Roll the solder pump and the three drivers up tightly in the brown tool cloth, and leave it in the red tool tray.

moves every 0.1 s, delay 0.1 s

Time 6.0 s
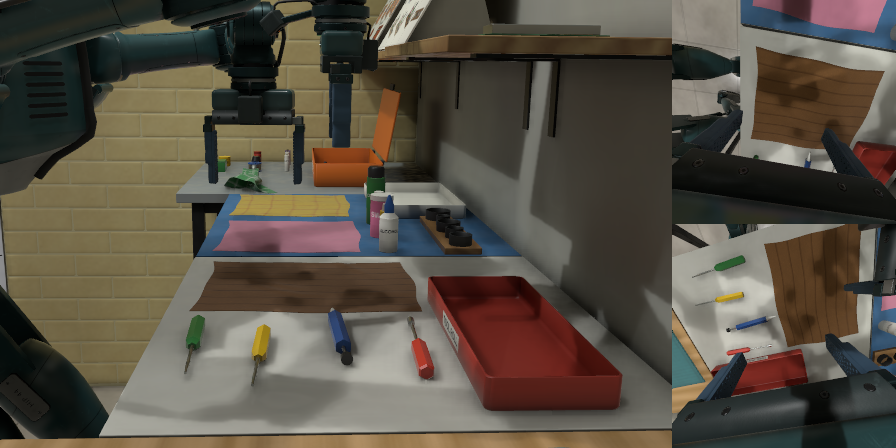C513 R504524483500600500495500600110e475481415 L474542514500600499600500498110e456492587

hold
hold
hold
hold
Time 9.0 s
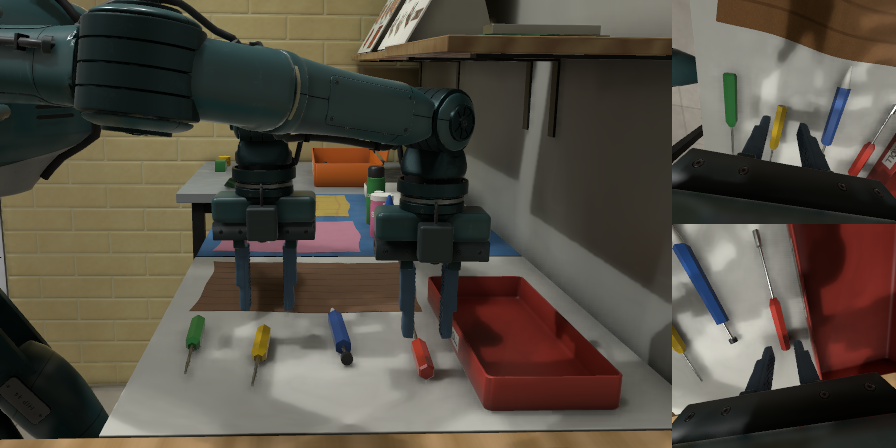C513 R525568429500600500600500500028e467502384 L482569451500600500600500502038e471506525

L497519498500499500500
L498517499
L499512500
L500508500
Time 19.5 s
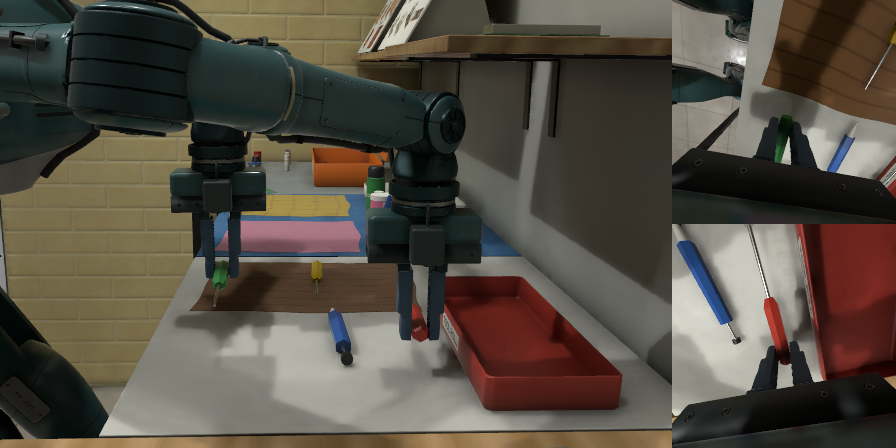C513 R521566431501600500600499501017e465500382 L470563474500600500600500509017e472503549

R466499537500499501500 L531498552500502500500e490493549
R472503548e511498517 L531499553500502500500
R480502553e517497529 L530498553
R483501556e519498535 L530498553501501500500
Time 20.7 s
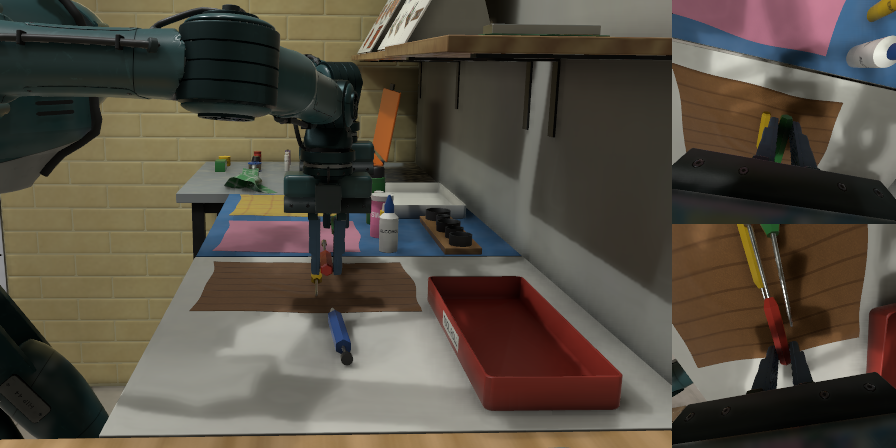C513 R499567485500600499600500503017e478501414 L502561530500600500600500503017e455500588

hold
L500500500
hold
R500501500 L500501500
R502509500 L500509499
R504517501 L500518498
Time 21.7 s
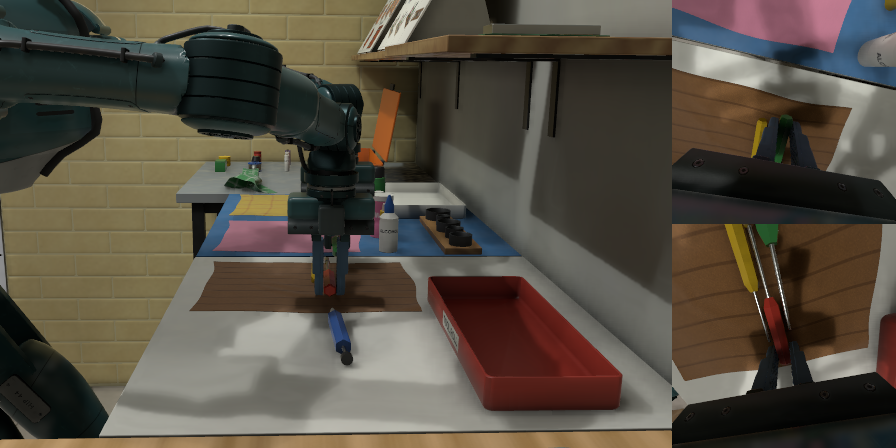C513 R501576485500600500600500503017e478506416 L502572529500600500600500503017e456506587

L500513499499501500500
R500501500500500500510 L500509500
R500500500500500500506
L499502500500500500510
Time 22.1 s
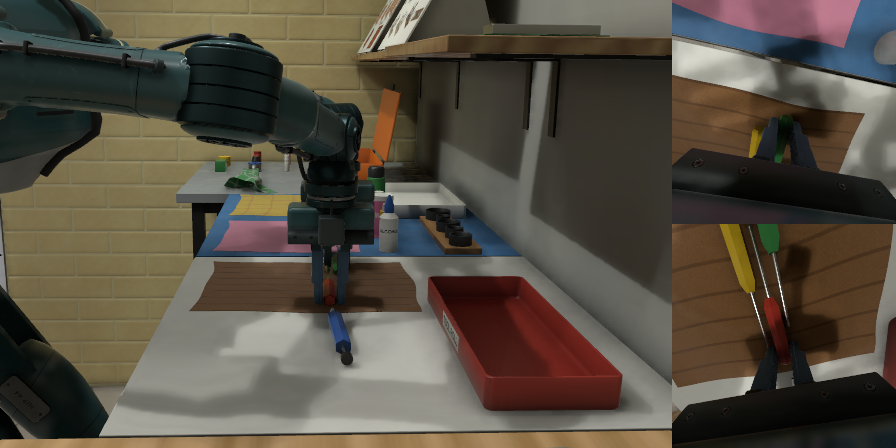C513 R501578485500600500600500503027e478507416 L502577529500600500600500503017e456508587

L500500500500500500506
L500500500
hold
R500497500
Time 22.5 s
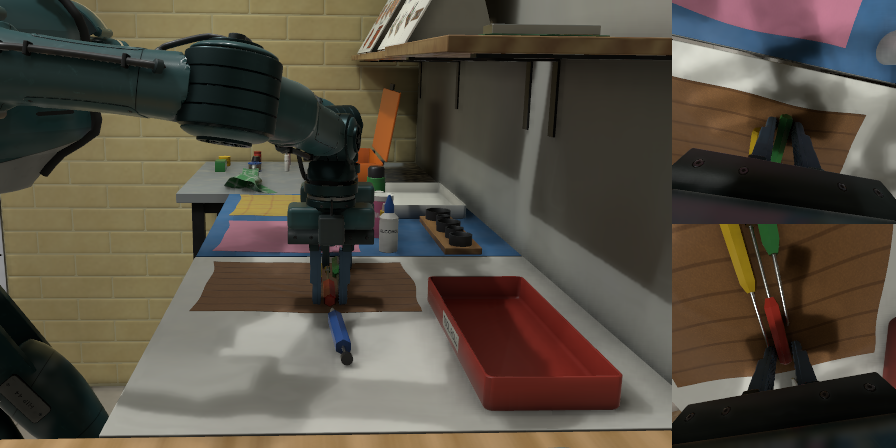C513 R501578485500600500600500503023e478507416 L502577529500600500600500503023e456508587

R500482499
R501467496500500500515 L500497500
R501470480500498500500 L500482500
R501483462500497500500 L499467503e498481505
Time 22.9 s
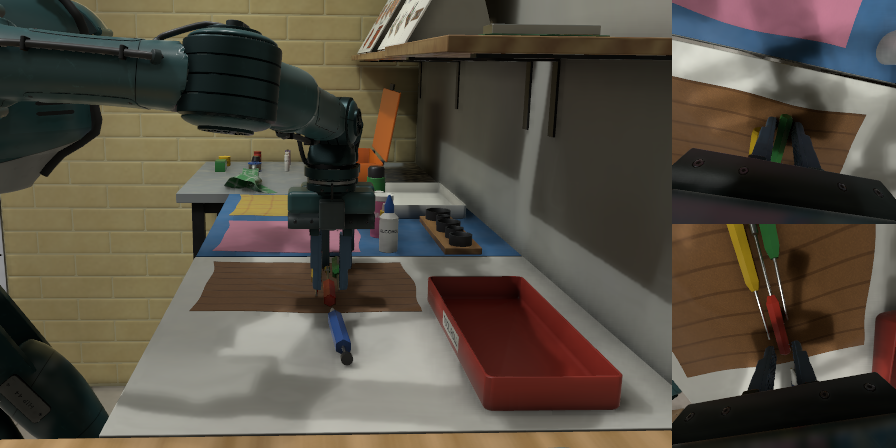C513 R501569484500600500600500503030e477501412 L502576529500600500600500503023e456507587

R501495448500496500500 L496463517e490480514
R501501444500495500500 L492467533
R501504450500495500500 L488474545
R500504460500496501500 L486479552
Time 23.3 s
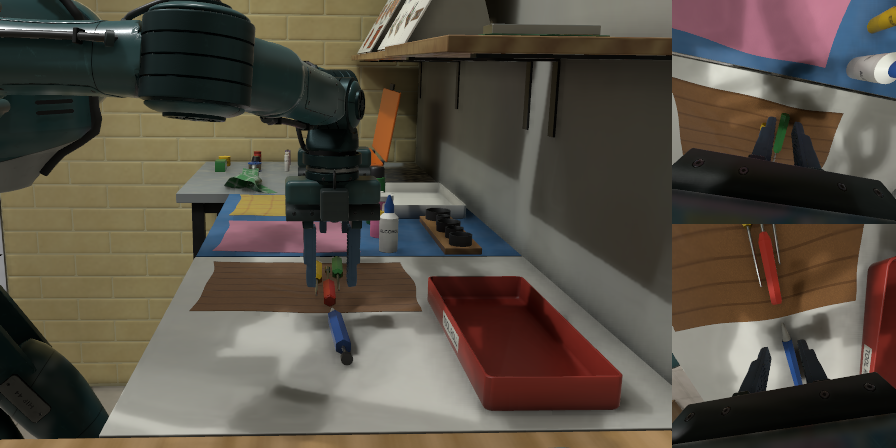C513 R501567461501600500600499510038e471500392 L500561539500600499600500502023e448500597

R500502478 L486481554
R500501493 L487482553
L489485545501499500500
L492488533
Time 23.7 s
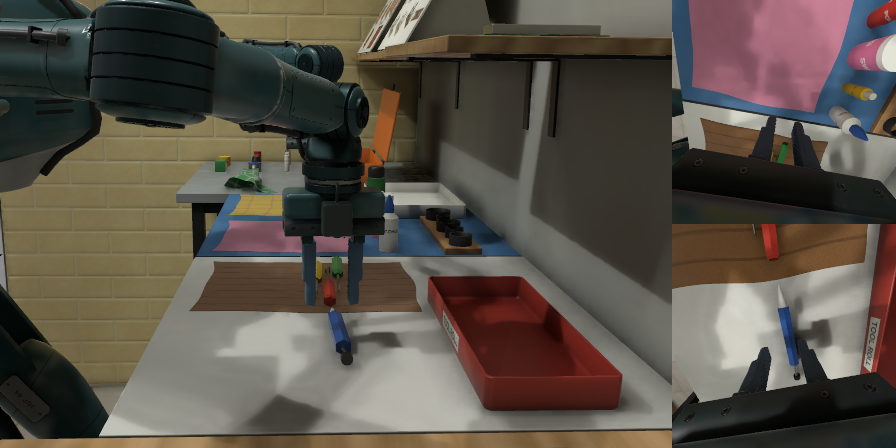C513 R501568453500600500599500513038e468500387 L494553562501600499600499503023e432498608

L495493519
L498498508
L500500502
hold
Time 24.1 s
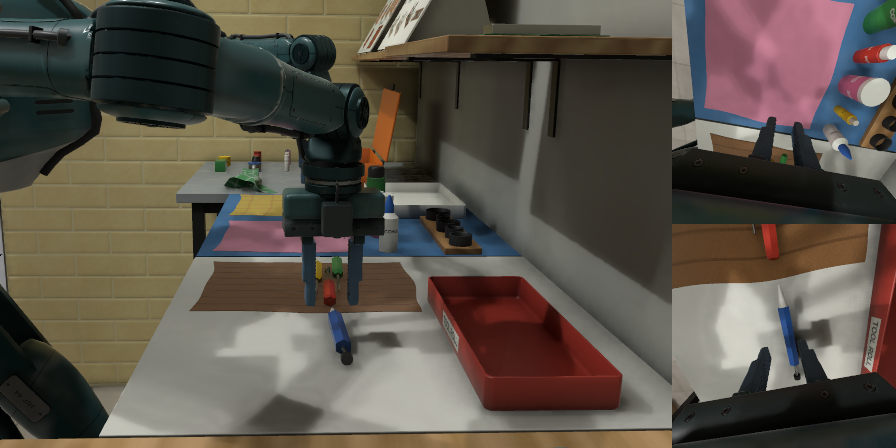C513 R501568453500600500599500512038e468500387 L492550569501600500600499503023e429497610

L500500500
hold
R501501500
R505510499500501500500
R508519498500502500500
R507522499500502500500
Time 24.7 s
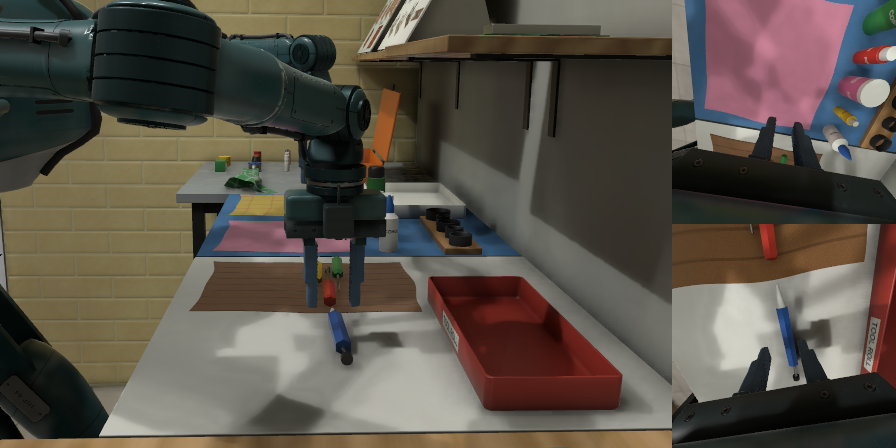C513 R503571453500600500599500511038e469502388 L492550569500600500600500503023e429497610

R503520500
R501515500
R500510499500500499470
hold
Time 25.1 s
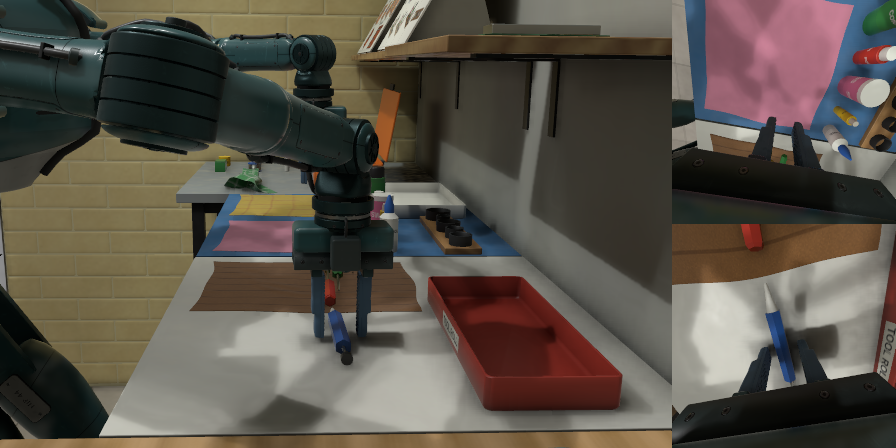C513 R504578453500600500599500510038e469506389 L492550569500600500600500503023e429497610

R500501500
hold
hold
hold
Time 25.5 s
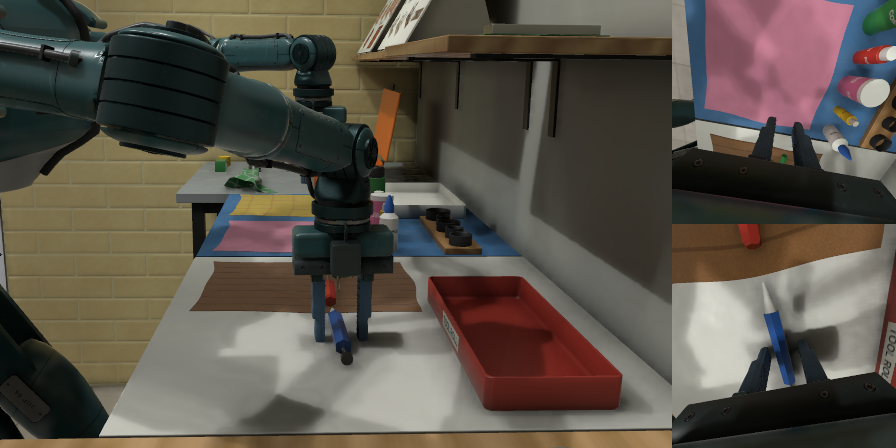C513 R504578453500600500599500510036e469506389 L492550569500600500600500503023e429497610

hold
hold
hold
hold
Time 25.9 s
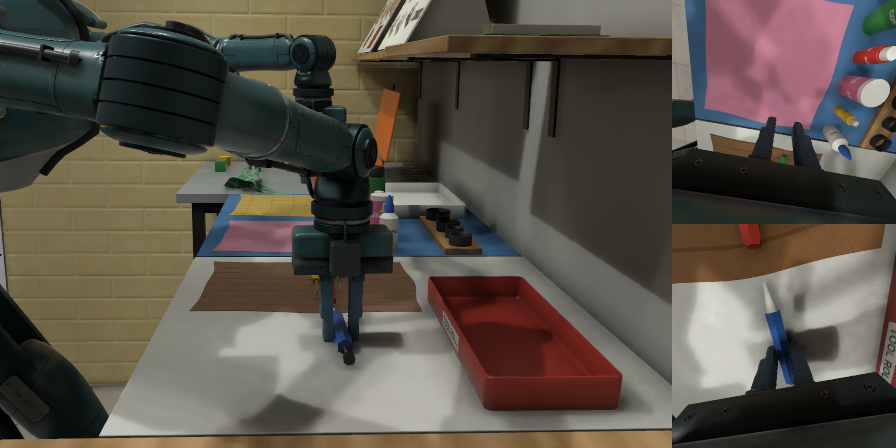C513 R504578453500600500599500510018e469506389 L492550569500600500600500503023e429497610

R500499500e501496501
R500485500 Le501497499
R500469502
R499465514500501500500
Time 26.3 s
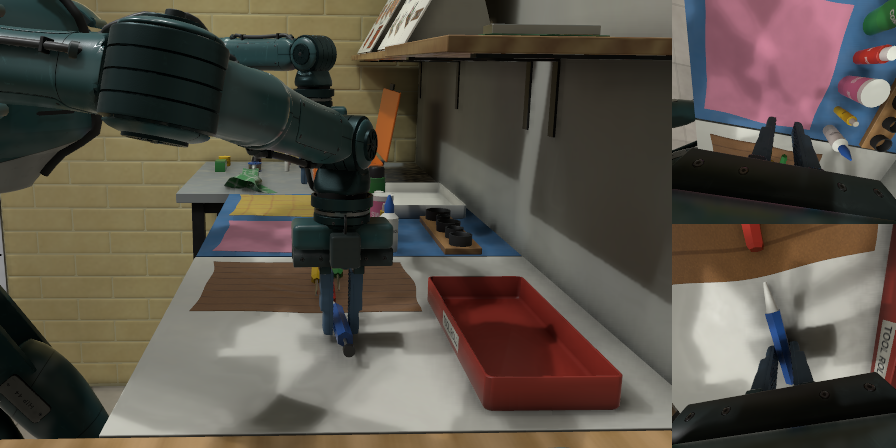C513 R504572453501600500599499510018e469502389 L492550569500600500600500503023e429497610

R498471529
R497483544500501500500
R496494554500502500500
R496499559500503500500
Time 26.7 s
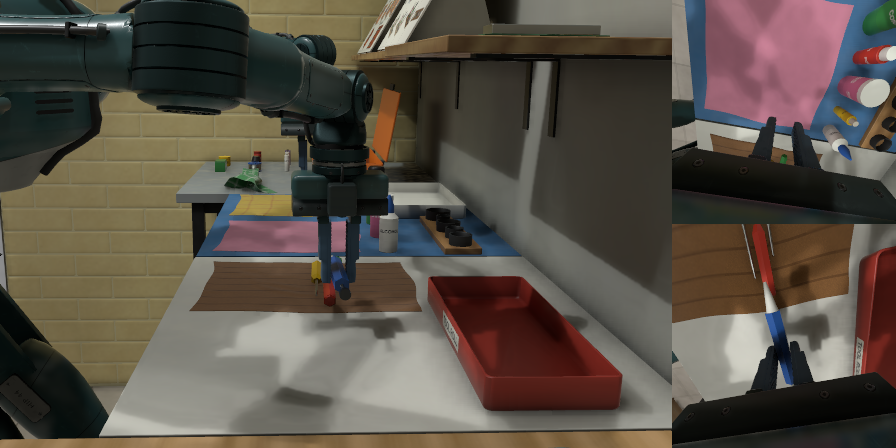C513 R503564471500600500600500508018e475499402 L492550569500600500600500503023e429497610

R496499560
R495499560500502500500
R495500558500502500500
R496500548501502499500
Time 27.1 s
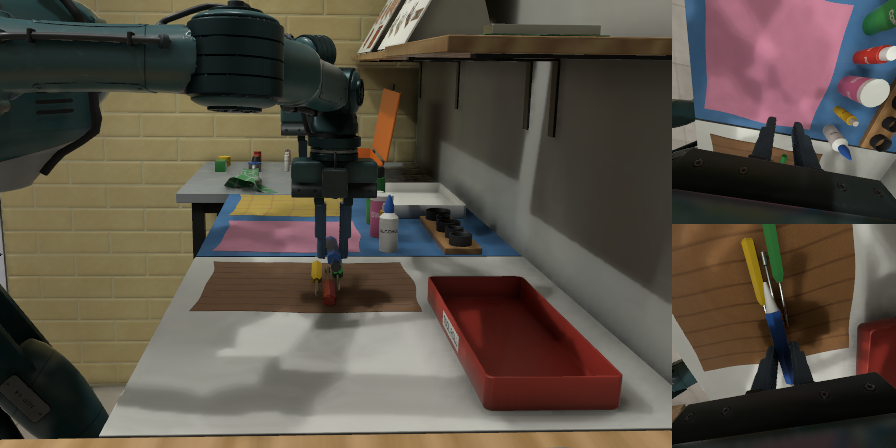C513 R501564497499600499600501504018e479500426 L492550569500600500600500503023e429497610

R497499536
R499499520
R500500509
R501500502500501500500
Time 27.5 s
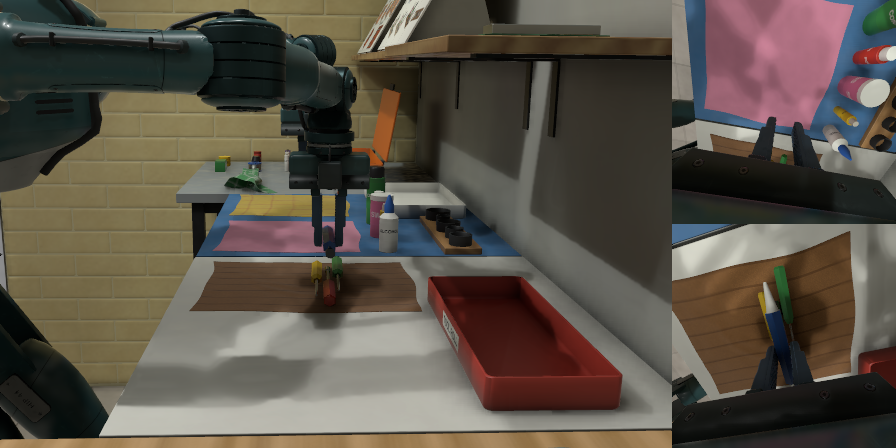C513 R500564507500600500600500503018e478501436 L492550569500600500600500503023e429497610

hold
R500500500500500500500
hold
R500501500
R500509500
R500517500
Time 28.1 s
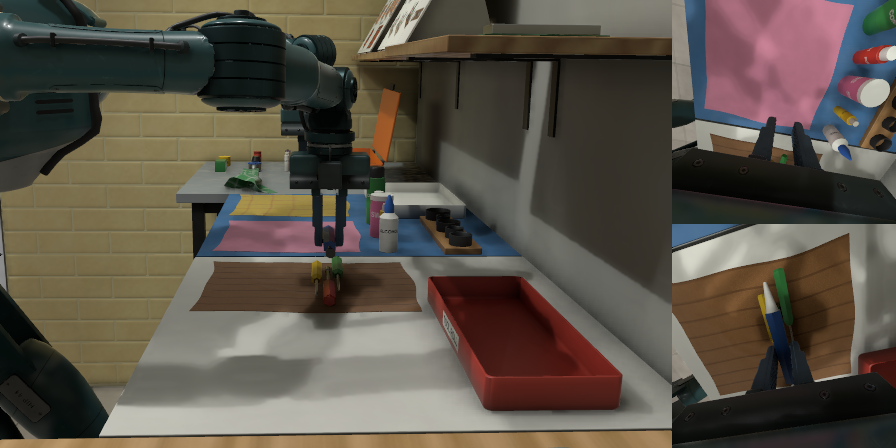C513 R500564507500600500600500503018e478501436 L492550569500600500600500503023e429497610

R500520500
R500519500
R500514500
R500509500
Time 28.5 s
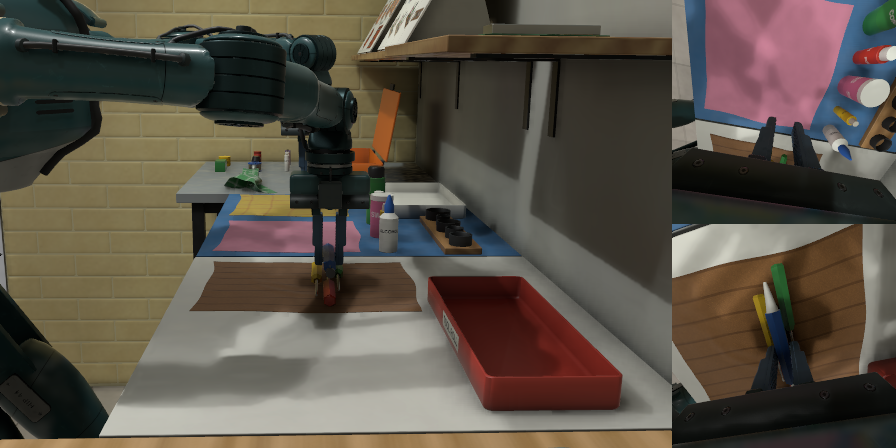C513 R500572507500600500600500503018e477506437 L492550569500600500600500503023e429497610

R500504500
R500502500500500500510
R500500500500500500505
hold
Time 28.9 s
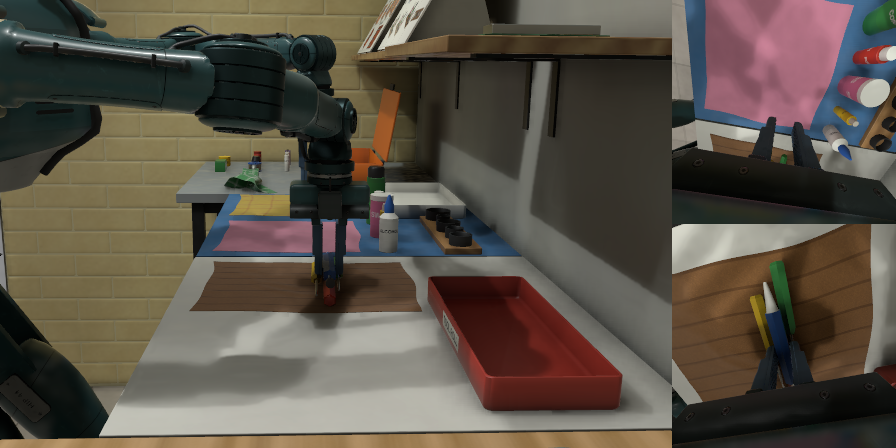C513 R500574507500600500600500503021e477506437 L492550569500600500600500503023e429497610

hold
L501502498
L505513486
R500497500 L511525473
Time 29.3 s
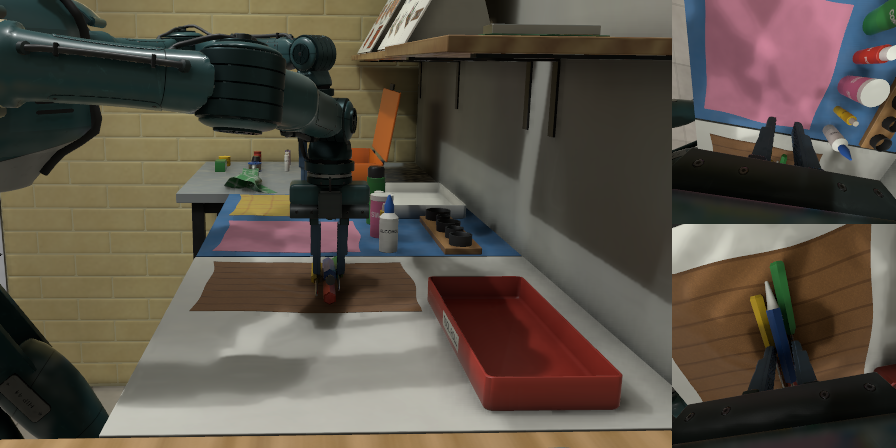C513 R500574507500600500600500503023e477506437 L492551568501600500600499503023e431497609

R501481500 L518532463
R504467497 L524532459
R518475486 L530528457e542508467
R533493473 L537522457
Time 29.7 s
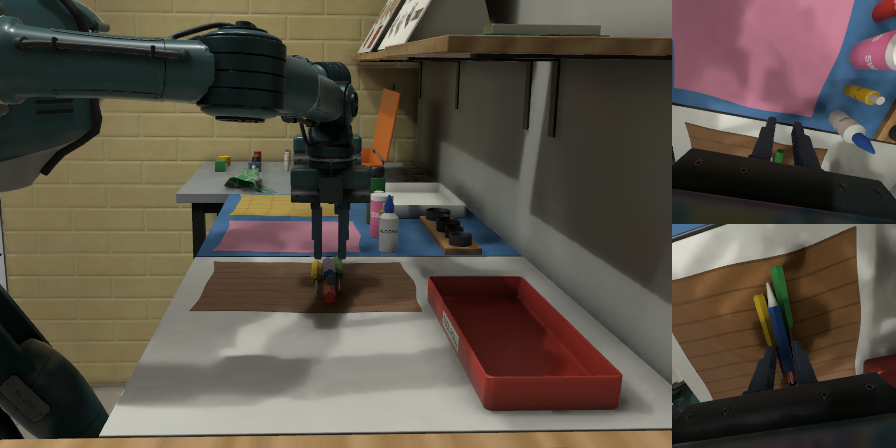C513 R502565506500600500600500503023e478501435 L501565552500600500600500503023e447502598

R544508465 L544514459
R546515464 L545508462
R539516469 L539502470500501499500
R530512476 L531499478
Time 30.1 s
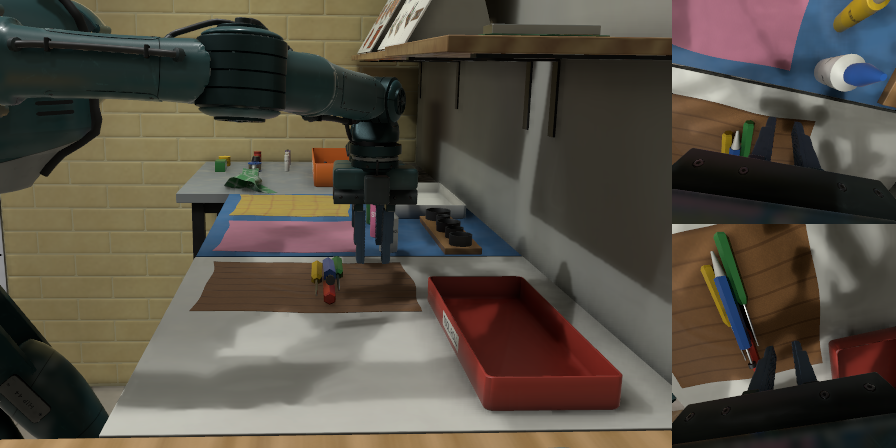C513 R518568493500600500600500503023e478503430 L517571536499600500600501503023e459505583

R518506486 L519499488
R508503494 L509499496
L503499500
hold
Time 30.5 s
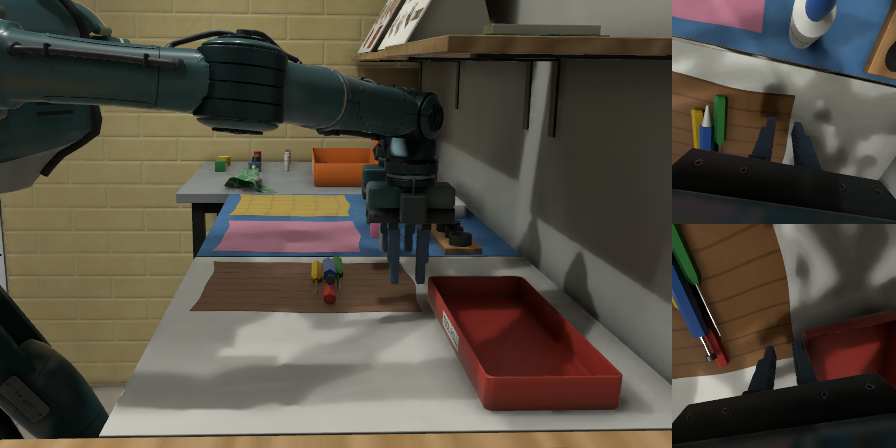C513 R526571486500600500600500503023e478506430 L526571530500600500600500503023e465506573

hold
R500505500 L502506500
R500511500 L504512500
R500515500 L503514500
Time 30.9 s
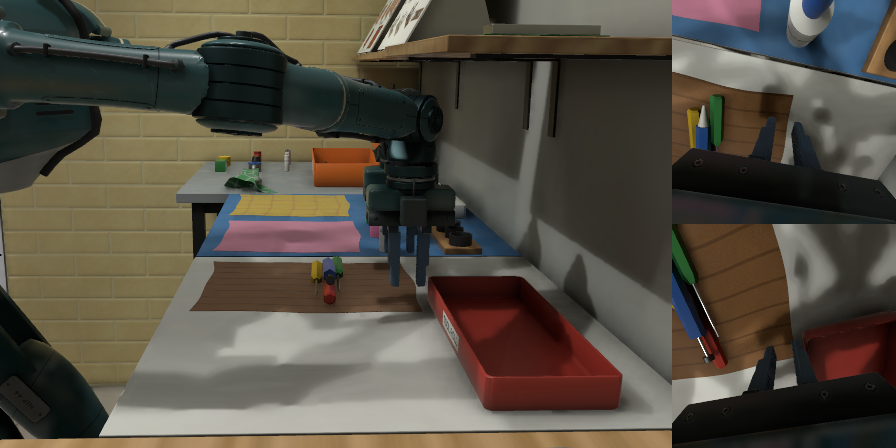C513 R526573486500600500600500503023e478507430 L527573530500600500600500503023e465507572

R500513500 L502512500
R500509500 L501509500
R501506500 L500507500
R500505500 L500505500
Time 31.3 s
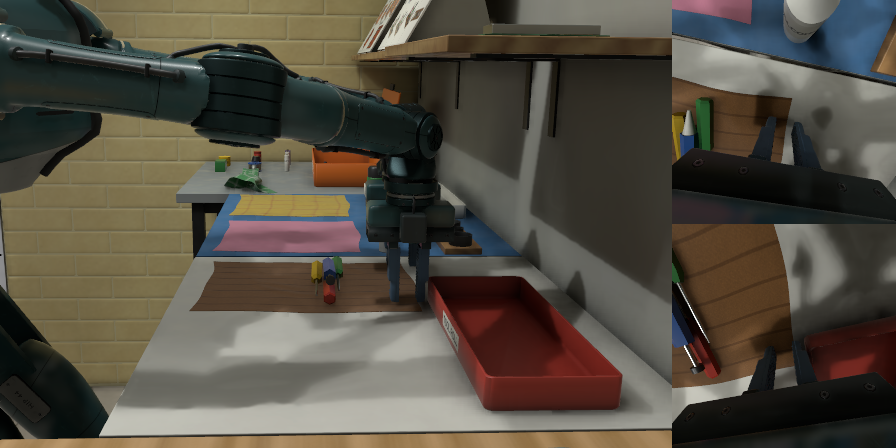C513 R527578486500600500600500503023e478509431 L527577530500600500600500503023e465509571

R500505500 L500504500e501498499
hold
R499503500500500500490 L500502500500500500491
R498503500 L498502500
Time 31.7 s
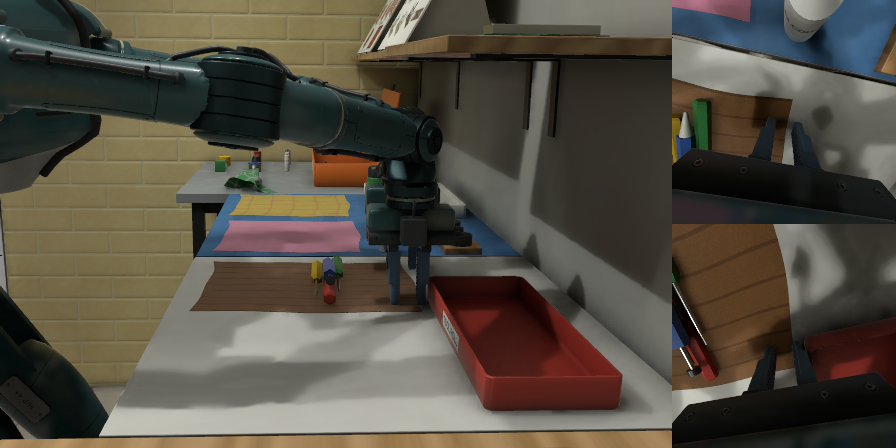C513 R527578486501600500600499503022e478509431 L527578530500600500600500503020e466509570

R496503500500500501490 L496502500500500500487
R495503499500500501493 L496502501
R495503499500500500494 L496502501
R495503499 L495502501500500500495
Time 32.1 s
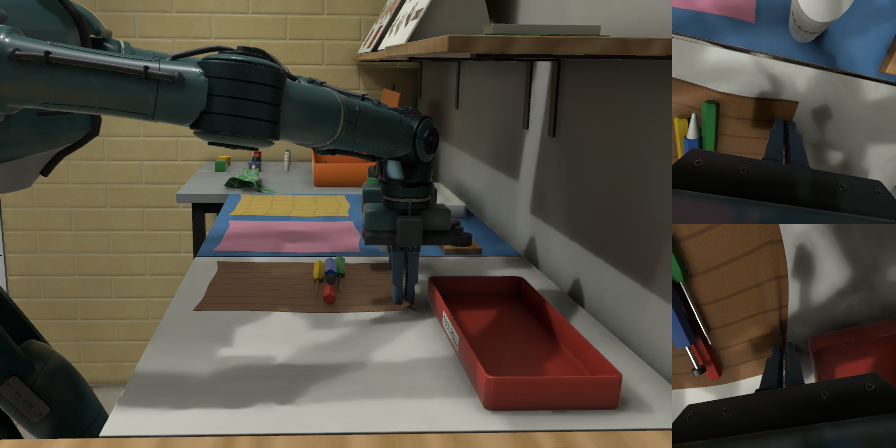C513 R525578486501600500600499503004e478509429 L525578530500600499600500503004e465509572

R495503499 L495502500
R496503500 L497502500
R498502499500500501495 L498501500
R497497499 L496496501
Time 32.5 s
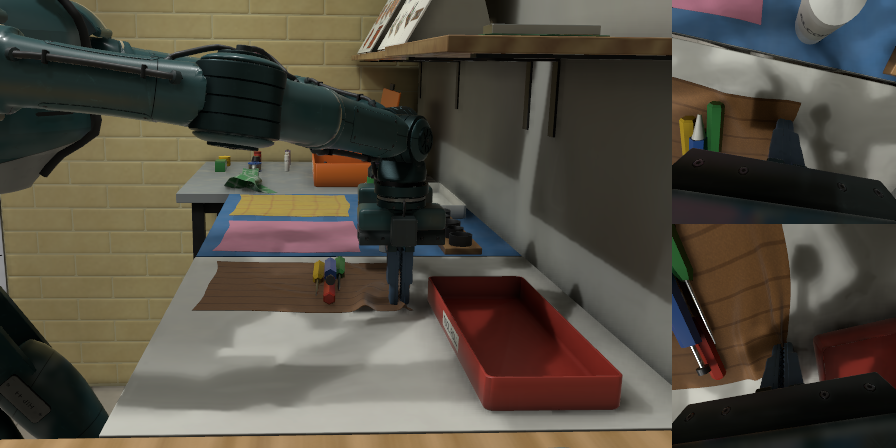C513 R524578486501600500600499503002e478509428 L524578529501600499600499503000e464508573

R495492499500500499500 L494489501501500499500
R492486500500500495500 L489484500500500495500
R489485500500500491500e501483482 L484484498500500491500
R488486499500500490500 L483486499500500490500
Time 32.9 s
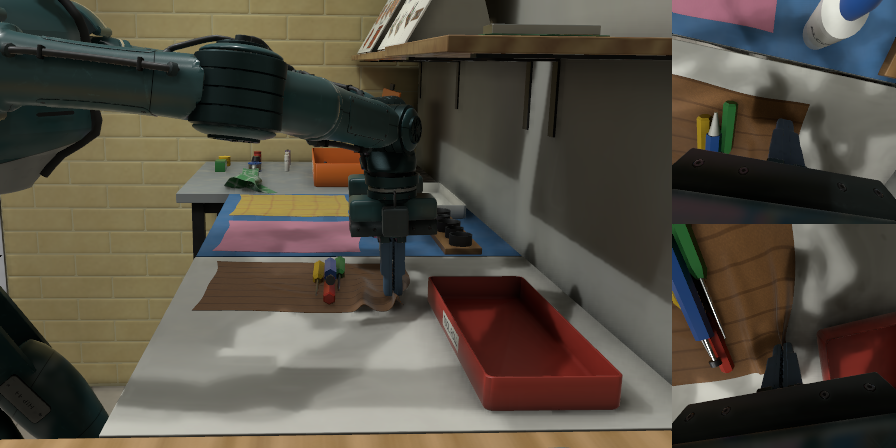C513 R520573486508600500600492503002e478505423 L520572530508600500600492503000e461505580

R490488499500500491500 L485488499500500491500
R494493500501500494500 L491493499500500494500
R497498500 L496498500
L499500500
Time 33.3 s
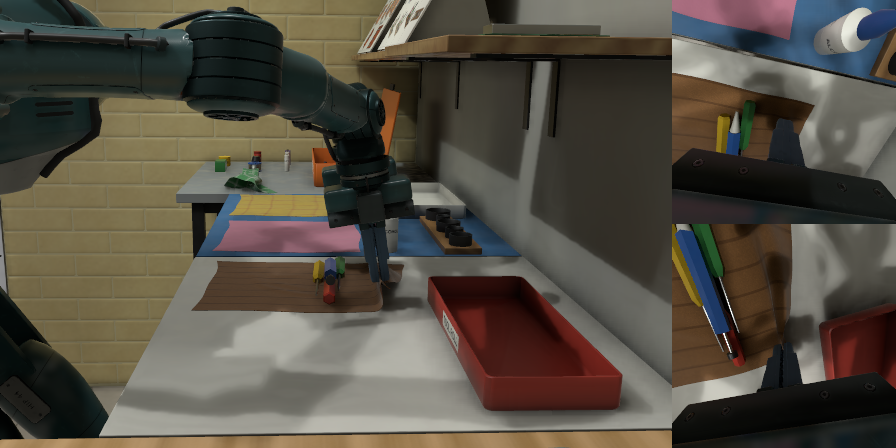C513 R517570486517598501598483503002e478501418 L515569529518598501598482503000e458504585

hold
hold
R500500500
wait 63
L514500501500500508524
L529500502500499515500
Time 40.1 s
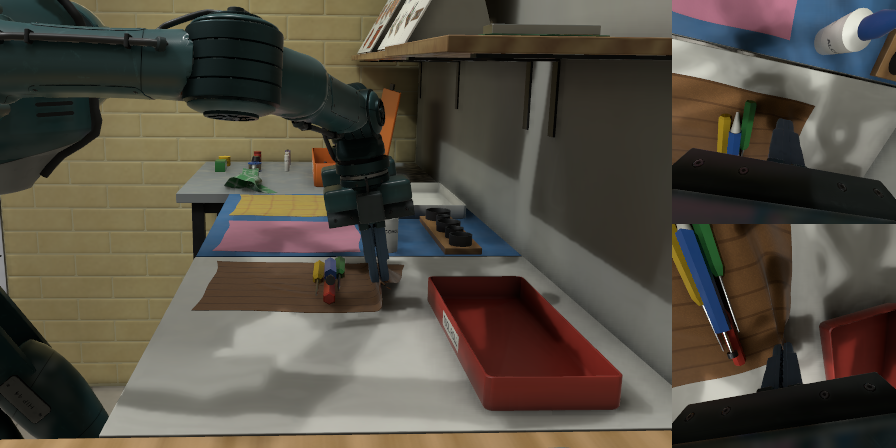C513 R517570486517599501599483503002e478501418 L515569529517599501598483503000e458504585

L525504500500500514500
L510510500
L501514501500500501500
L500515500
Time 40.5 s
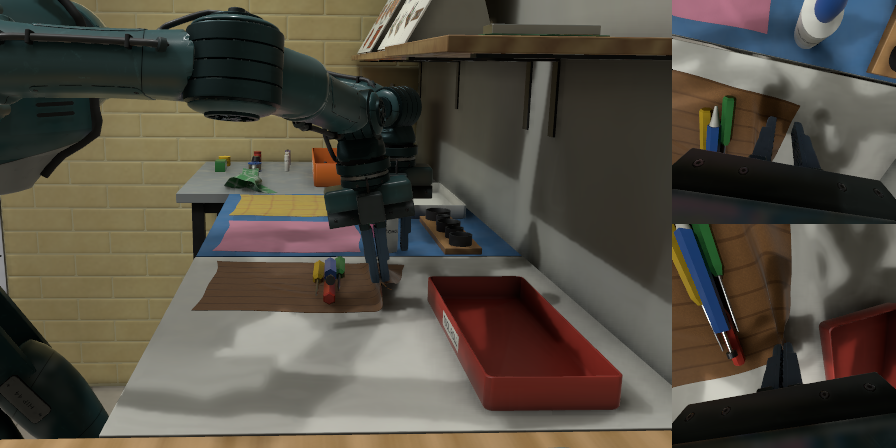C513 R517570486517599501599483503002e478501418 L524572530500600500600500503024e464506574

L500513499e501501498
L500508500e500501499
L501505501e499503500
L500506501e500503500
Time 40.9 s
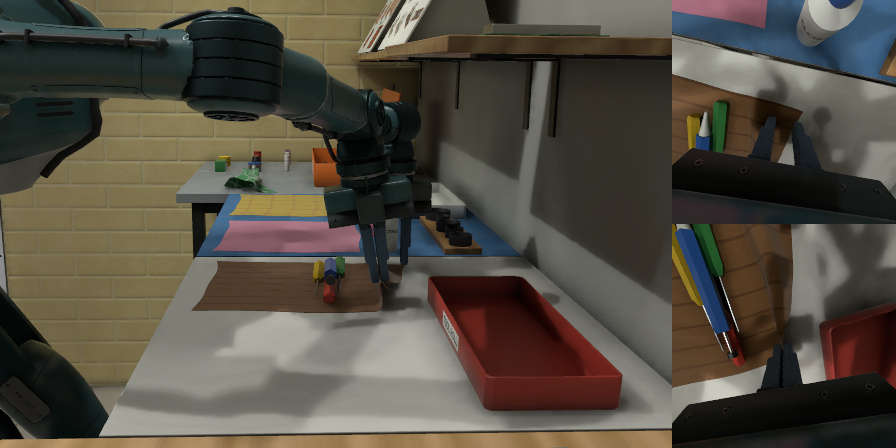C513 R517570486517599501599483503002e478501418 L524576530500600500600500503024e464508573

L500506500
L500506500
L500506500
hold
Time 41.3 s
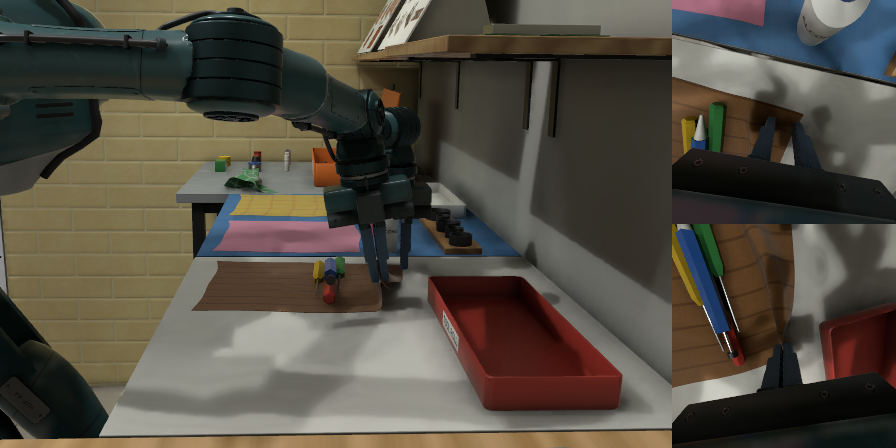C513 R517570486517599501598483503002e478501418 L524578530500600500600500503024e464508573

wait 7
L500504500
hold
L500503500
L499503500500500500490
L498503500
